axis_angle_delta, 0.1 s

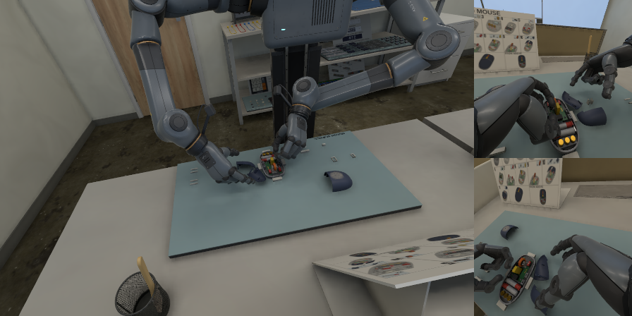R 503 -242 817, -50 52 -70, 87 32 -38, 61, tips 17 -8 123, 28 95 125, 6 44 75, -13 40 67. L 438 -140 802, 17 -62 -76, -98 -21 -4, 6, tips 17 -30 107, 25 -62 109, 6 -44 75, -13 -40 66. Base. Camera 992 -180 1259, -77 -11 -63, -3 99 -14

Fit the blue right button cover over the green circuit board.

right position: -0.1 0.1 -0.1; rotation: 0.69 0.73 0.00 0.5; gripper: 4.7; thumb: 0.0 1.2 0.1; index: -0.1 -1.0 0.0; middle: 0.0 0.0 -0.1; ring: 0.0 0.0 -0.1
left thumb: 0.0 0.1 0.0; index: 0.0 0.0 0.0; middle: 0.0 0.0 0.0; ring: 0.0 0.0 0.0
